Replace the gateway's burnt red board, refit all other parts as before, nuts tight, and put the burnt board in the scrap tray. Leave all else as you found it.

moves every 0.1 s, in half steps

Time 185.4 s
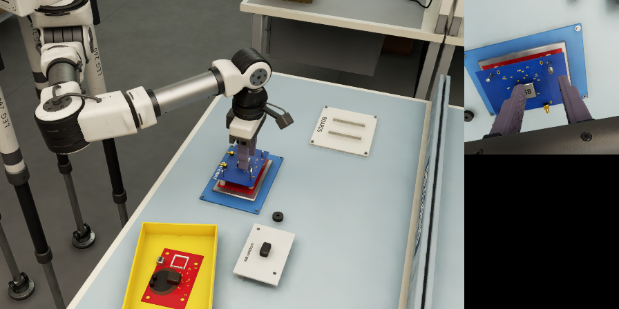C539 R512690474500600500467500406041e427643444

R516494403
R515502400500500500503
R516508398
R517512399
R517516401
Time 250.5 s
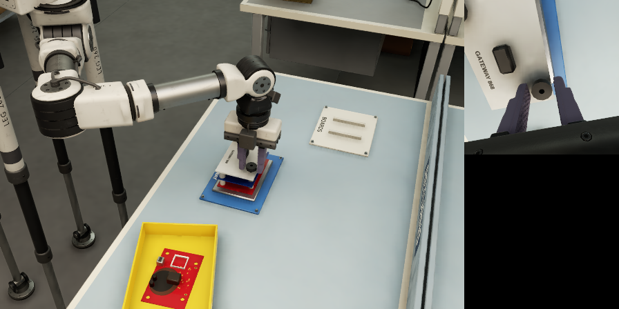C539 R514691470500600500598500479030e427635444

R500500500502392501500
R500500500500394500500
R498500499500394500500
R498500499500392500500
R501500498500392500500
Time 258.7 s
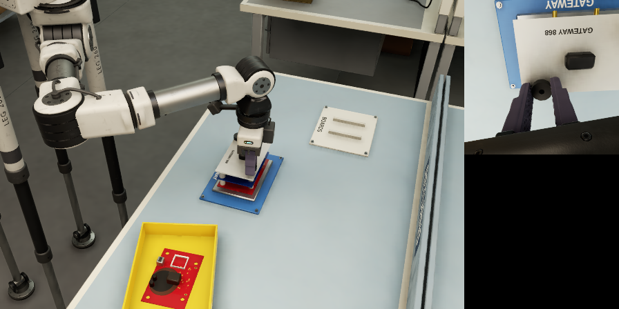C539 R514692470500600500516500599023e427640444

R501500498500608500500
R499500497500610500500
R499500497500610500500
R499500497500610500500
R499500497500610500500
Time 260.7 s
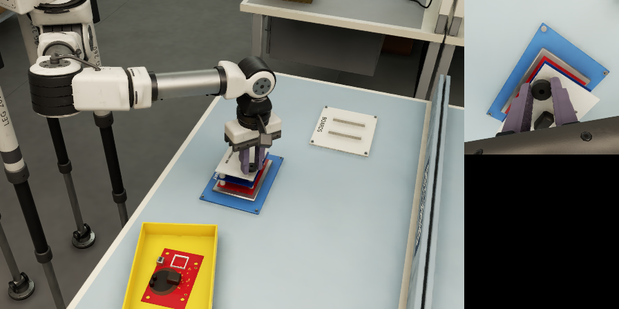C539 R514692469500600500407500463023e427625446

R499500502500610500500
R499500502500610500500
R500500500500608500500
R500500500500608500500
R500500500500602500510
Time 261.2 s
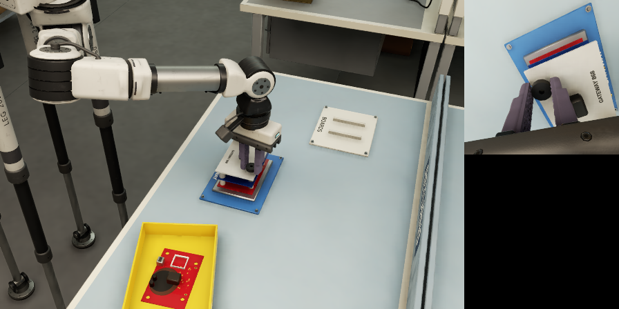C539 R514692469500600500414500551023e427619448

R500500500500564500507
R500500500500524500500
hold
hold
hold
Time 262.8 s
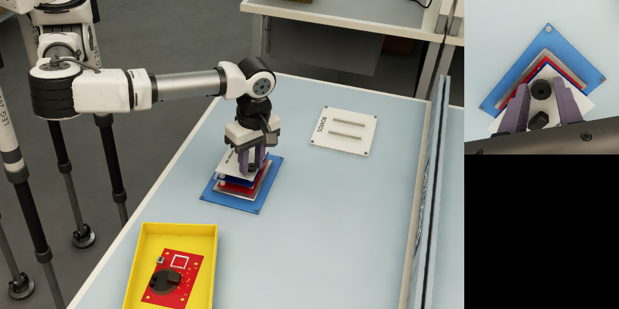C539 R514692469500600500418500443030e427626446

R500500500500392500500
R500500500500392500500
R500500500500392500500
R500500500501392498500
R500500500501392498500
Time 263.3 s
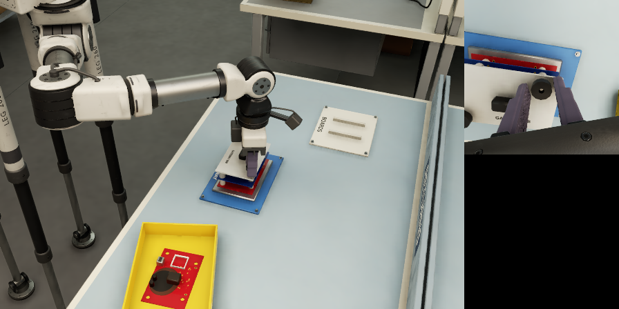C539 R514692470500600500505500400030e427631445

R500500500500392500500e504524497
R500500500500392500500
R500502500500392500500
R498500499500392500500
R500500500500392500500
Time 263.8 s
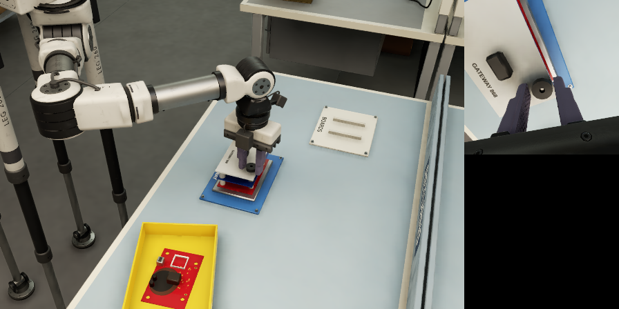C539 R514692469500600500592500460030e427635444

R500500500500392500500
R500500500500392500500
R500500500500392500500
R500500500500392500500
R500500500500392500500
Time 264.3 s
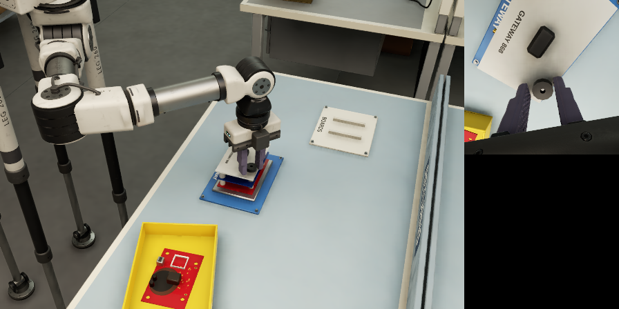C539 R514692469500600500583500556030e427638444

R500500500500392500500
R500500500500392500500
R500500500500392500500
R500500500500398500470
R500500500500430500500
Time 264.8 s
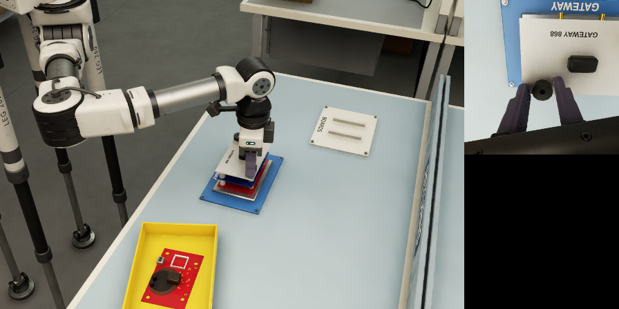C539 R514692469500600500502500600030e427639444

R500500500500466500500
hold
R500500500500506500500
R501500498500546500500
R501500498500586500500e500498500
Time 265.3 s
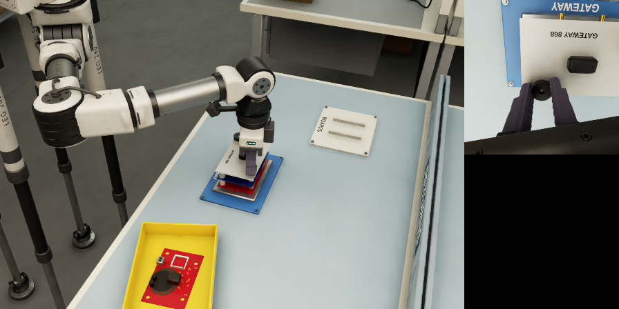C539 R514692470500600500515500599022e427639444

R501500498500606500500
R501500498500610500500
R501500498500610500500
R501500498499610502500
R499500497499612502500
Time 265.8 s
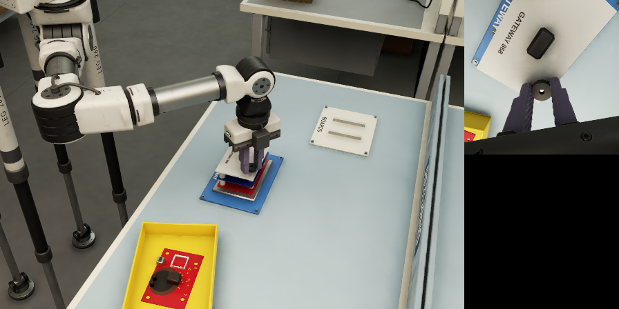C539 R514692470501600500587499549022e427637444

R499500497499612502500e502496501
R499500497499610502500
R499500497499610502500
R499500497500610500500
R497500496500612500500
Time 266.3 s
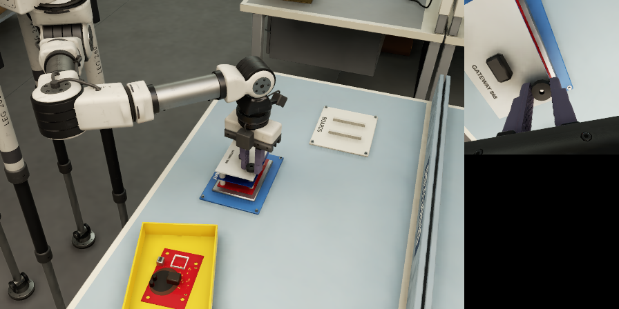C539 R514692470501600500582499443022e427635444

R497500496502612501500
R496500498502610501500
R496500498502610501500
R496500498502610501500
R496500498502612501500
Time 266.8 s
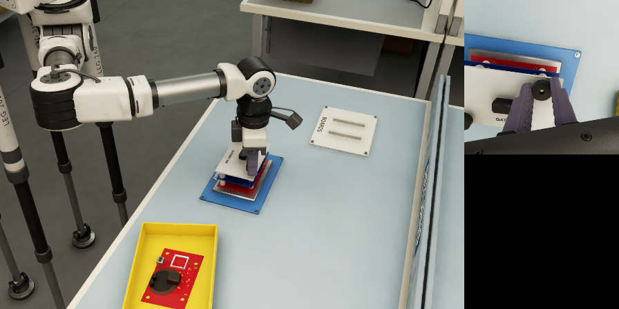C539 R514692470501600499494499400022e427631445

R496500498502612501500
R496500500502610501500
R497500501502610501500
R497500501500610500500e499490502
R497500501500610500500
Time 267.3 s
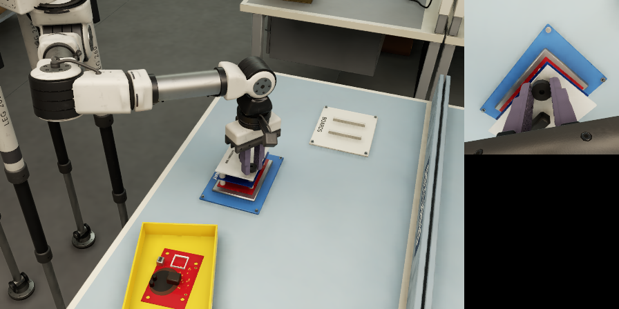C539 R514692469500600500412500453022e427627446

R497500501501610498500
R497500501501612498500
R499500502500610500500
R499500502500610500500
R499500502500610500500
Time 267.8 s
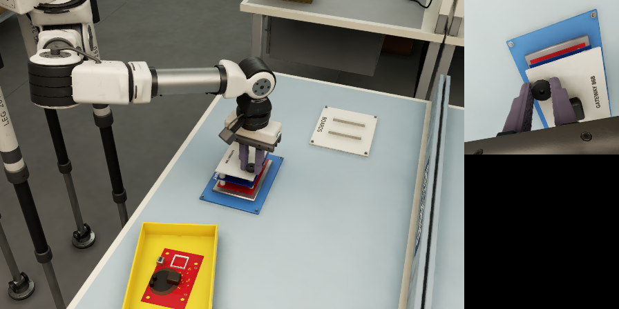C539 R514692469500600500414500551022e427622447

R499500502500602500510
R499500502500564500508
hold
hold
R501500498
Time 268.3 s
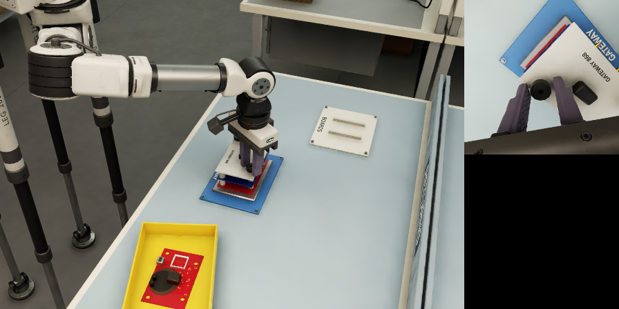C539 R514692470500600500440500580030e427618448

R501500498
hold
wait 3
R500500500500456500500
R500500500500412500500
R500500500500394500500
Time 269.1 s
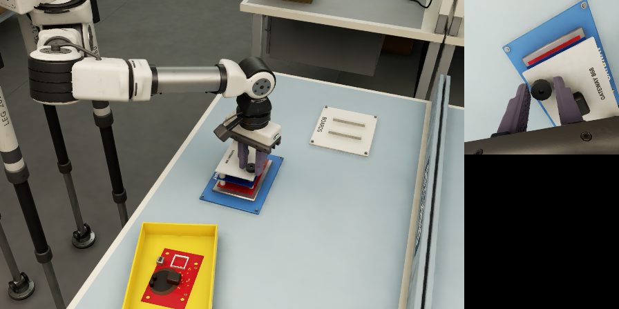C539 R514692469500600500412500548030e427620447

R500500500500392500500
R500500500500392500500
R500500500501392498500e497528492
R500500500500392500500
R500502500500392500500
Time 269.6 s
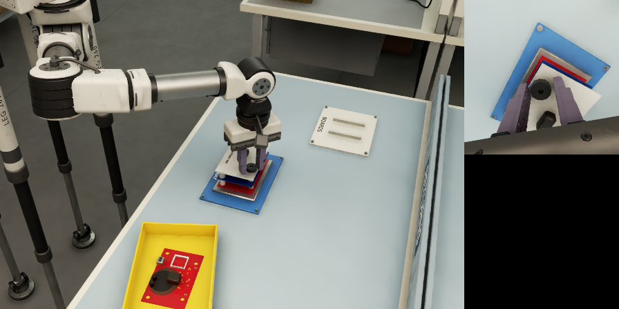C539 R514692469500600500408500461030e427626446

R500500500500392500500
R500500500500392500500
R500500500500392500500
R500500500500392500500
R500500500500392500500
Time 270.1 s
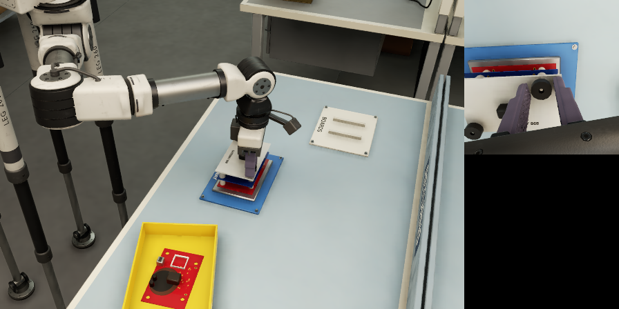C539 R514692469500600500485500401030e427630445

R500500500500392500500
R500500500500392500500
R500500500500392500500e497522496
R500500500500392500500
R500500500500392500500
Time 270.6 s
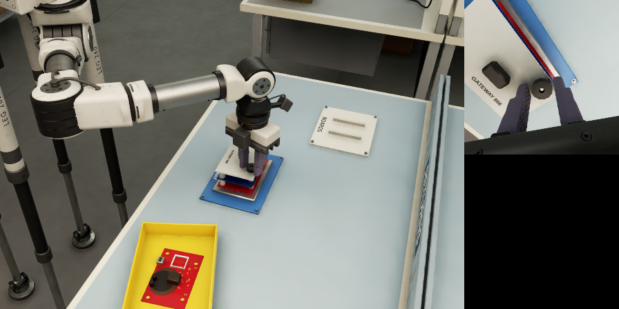C539 R514692469500600500582500442030e427635444

R500500500500392500500
R500500500500392500500
R500500500500392500500
R500500500500392500500
R500502500500392500500
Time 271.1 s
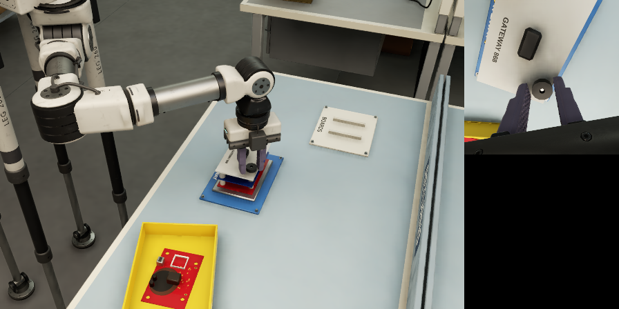C539 R514692470501600500592499538030e427637444

R500502500499392502500
R500500500499392502500
R500498500500392500500
R500500500500392500500
R500500500500398500470e503516499
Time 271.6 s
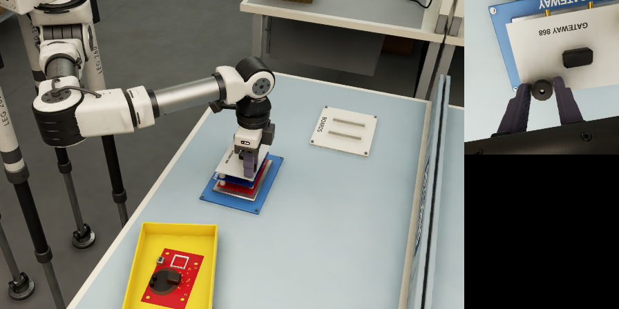C539 R514692470500600500527500596030e427639444

R500500500500430500500
R500500500500466500500
hold
R500500500500506500500
R501500498500546500500
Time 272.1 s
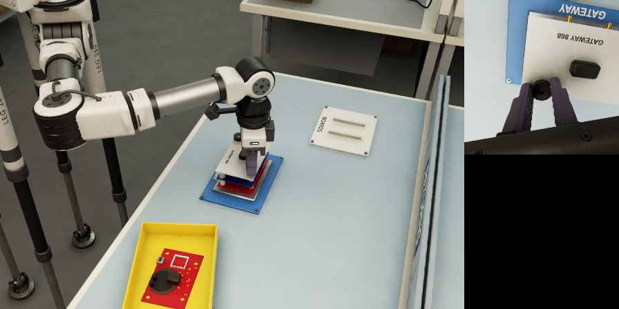C539 R514692470501600500495500600023e427641444

R501500498500586500500
R501500498500606500500
R501500498500610500500
R501500498500610500500
R501500498500610500500
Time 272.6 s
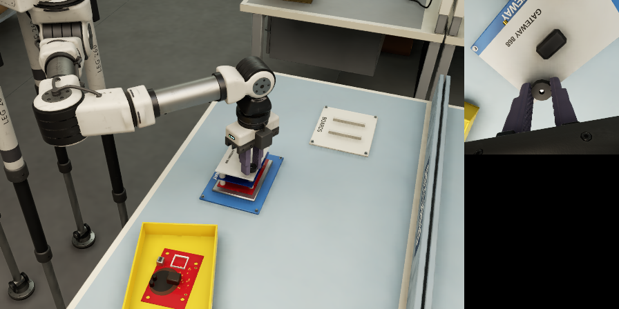C539 R514692470500600500582500557022e427639444

R499500497500612500500
R499500497500612500500
R499500497500610500500
R499500497500610500500
R499500497500610500500
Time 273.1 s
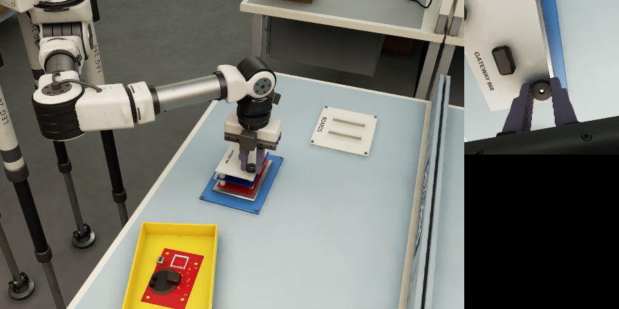C539 R514692470500600500595500470022e427636444

R499500497500610500500
R499500497500612500500
R496500498500612500500
R496500498500610500500
R496500498500610500500
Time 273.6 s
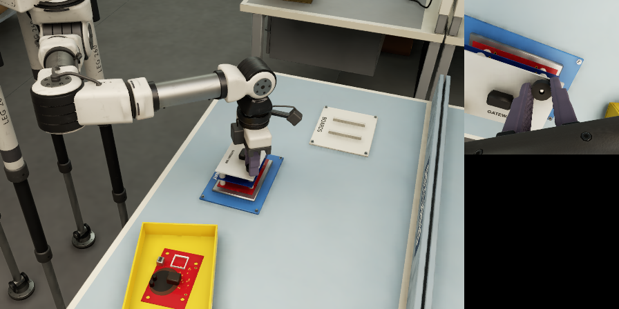C539 R514692470500600500524500403022e427632444

R496500498500612500500
R498500499500612500500
R498500499500610500500
R497500501500610500500
R497500501500610500500
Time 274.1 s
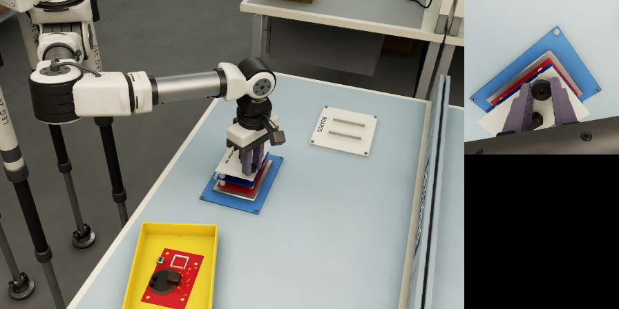C539 R514692469500600500423500436022e427628445

R497500501500610500500
R497500501500610500500e498488504
R497500501500610500500
R499500502500610500500
R499500502500610500500
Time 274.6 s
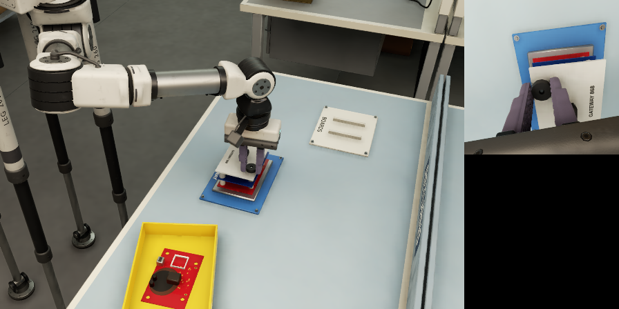C539 R514692469500600500403500523022e427623446

R499500502500610500500
R499500502500602500510
R500500500500564500508
R500500500500524500500
R500500500
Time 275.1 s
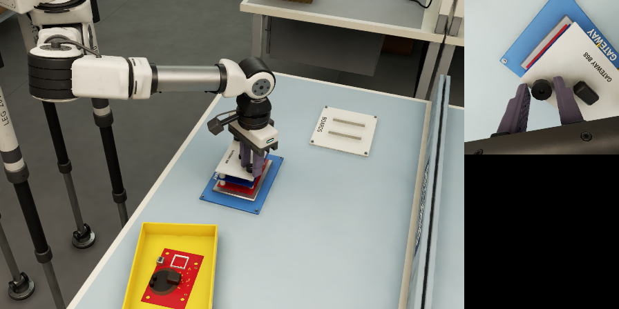C539 R514692469500600500440500580030e427619448

hold
hold
R500500500500456500500
R500500500500414500500
R500500500500398500500
R500500500500396500500
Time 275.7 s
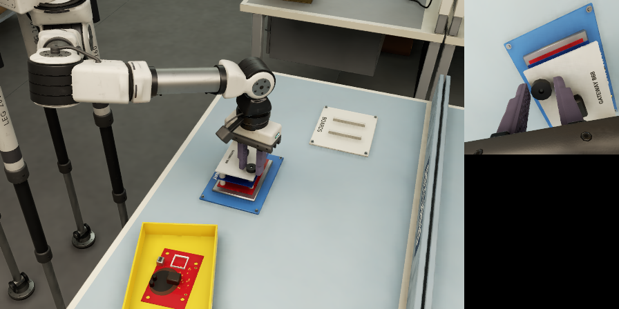C539 R514692469500600500409500541030e427622447

R500500500500396500500e499528493
R501500498500398500500
R501502498500398500500
R500500500500396500500
R500500500500396500500
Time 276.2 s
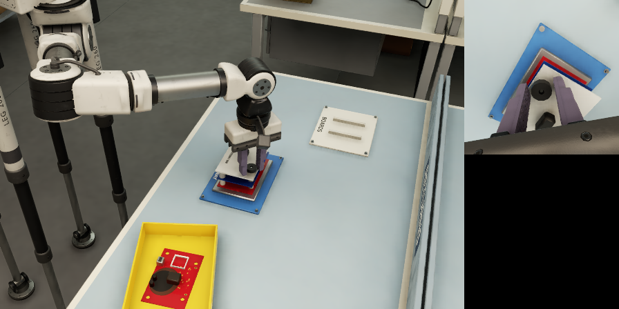C539 R514692469500600500414500449030e427628445

R500500500500396500500
R500500500500396500500
R500500500500396500500
R500500500500396500500
R500500500500398500500
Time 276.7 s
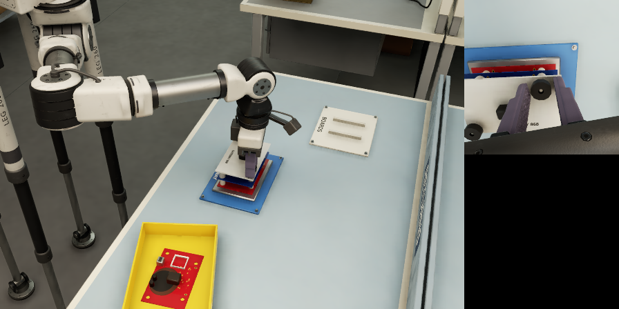C539 R514692469500600500494500400030e427631445

R500500500500398500500
R500500500500396500500
R500500500500396500500e499520497
R500500500500396500500
R498502499502398501500
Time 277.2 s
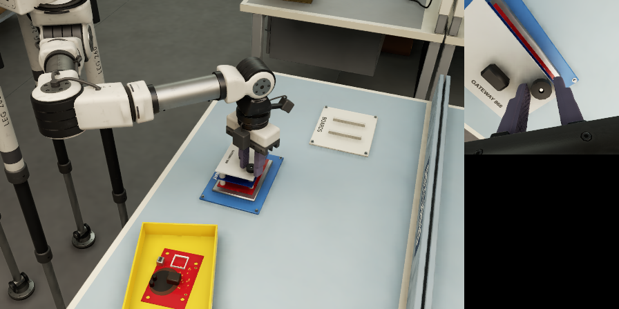C539 R514692469500600500572499431030e427635444

R500500500500404500470
R500500500500434500500
R500500500500466500500
R500500500
R500500500500504500500
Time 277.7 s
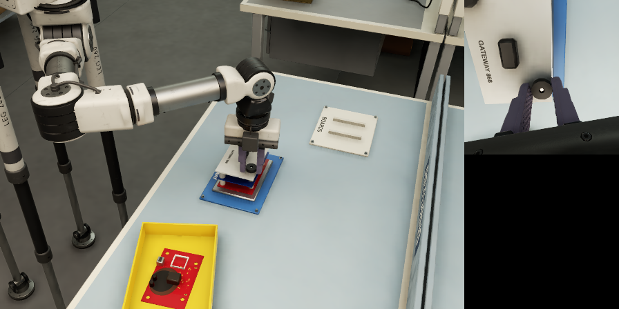C539 R514692469500600500599500485025e427637444

R499500502500542500500
R499500502500580500500
R500500500500598500500
R500500500500602500500
R500500500500602500500
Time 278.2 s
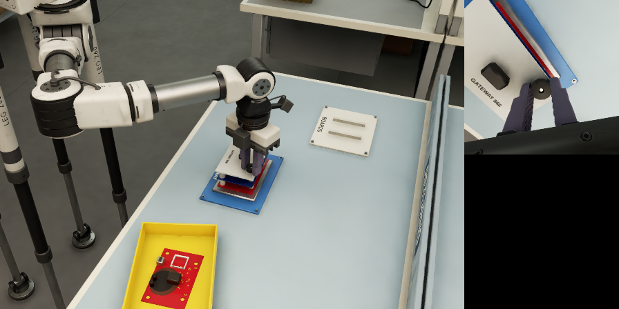C539 R514692469500600500568500426022e427634444

R500500500500600500500
R500500500500600500500
R500500500500602500500e502496501
R500500500500602500500
R500500500500600500500
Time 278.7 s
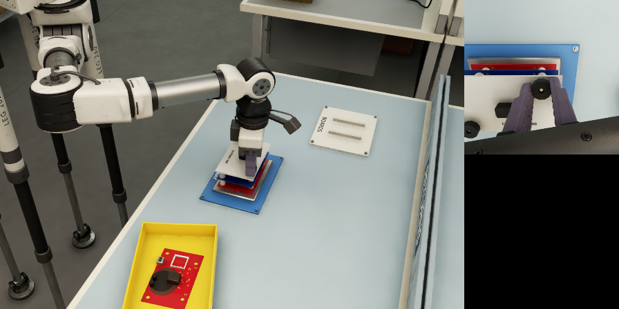C539 R514692470500600500480500402022e427632445

R501500498500600500500
R501500498500602500500
R501500498500602500500
R501500498500602500500
R501500498500602500500
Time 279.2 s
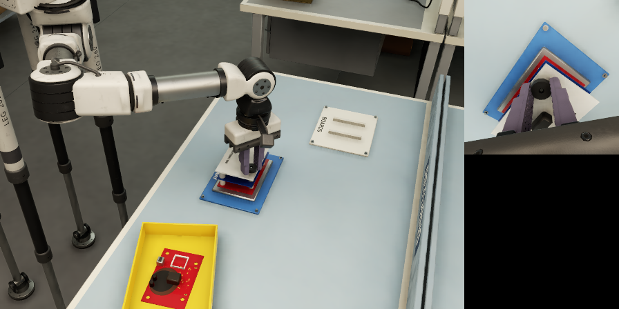C539 R514692470500600500414500450022e427627445

R499500497500602500500
R499500497500604500500
R498500499500598500500
R498500499500564500500
hold
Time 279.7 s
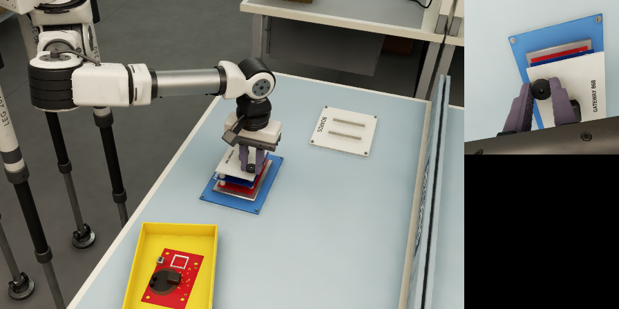C539 R514692470500600500406500534022e427623447

hold
hold
R498500499500504500513
hold
hold
hold
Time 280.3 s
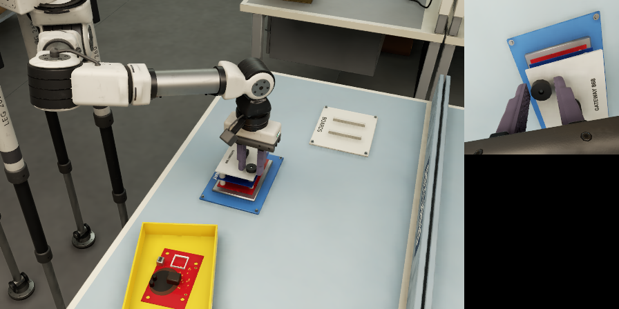C539 R514692469500600500408500538035e426623447

hold
hold
R502490501
R500472500
R500450500500500500540
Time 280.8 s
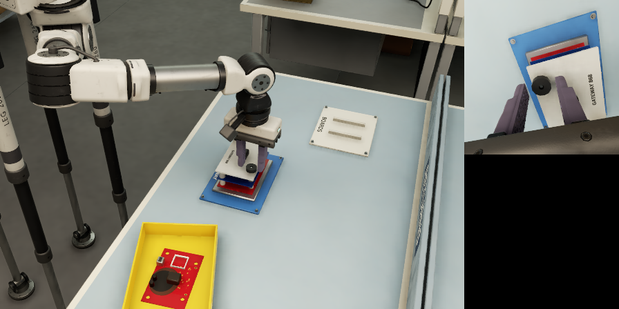C539 R514690469501600500408500539035e426621447

R500430500500500500540
R500418500500500500540e497468510
R500414500499500502540e498476508
R500426500500500500540e501494503
R499446502500500500540e503504499
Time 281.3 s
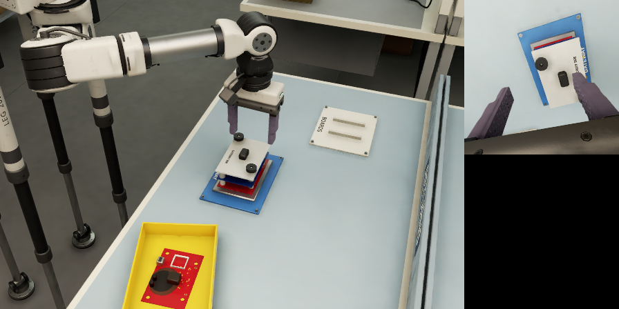C539 R514669470501600500408501539074e425615449

R498468499500500500536
R500486500
hold
hold
hold
